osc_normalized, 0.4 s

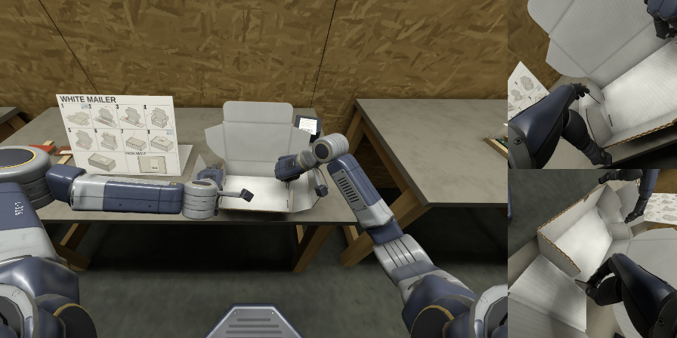R 542 -123 55, 36 -20 -91, 8 98 -19, 0, tips 13 38 124, 18 50 125, 6 50 124, -10 43 56, -22 42 51. L 477 121 70, 17 9 -98, -98 -3 -17, 96, tips 15 24 117, 21 -117 118, 4 -117 119, -13 -118 115, -28 -114 95. Base. Head 0 48. Camera 112 0 591, 67 0 -74, 0 -100 0

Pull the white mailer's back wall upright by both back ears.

[0.000, 0.000, 0.000, 0.000, 0.000, 0.000, 1.00, -0.008, 0.000, 0.000, 0.000, 0.000, 0.000, 0.001, 0.008, 0.011, 0.000, 0.000, 0.000, 0.000, 0.000, 0.000, 0.022, -0.019, -0.028, -0.028, 0.098, 0.014, -1.00, 0.000, 0.000, 0.000, 0.000, 0.000, 0.000, 0.000, 0.000, 0.000, 0.000, 0.000, 0.000, 0.000, 0.000, 0.000, 0.000, 0.000, 0.000, 0.000, 0.000]
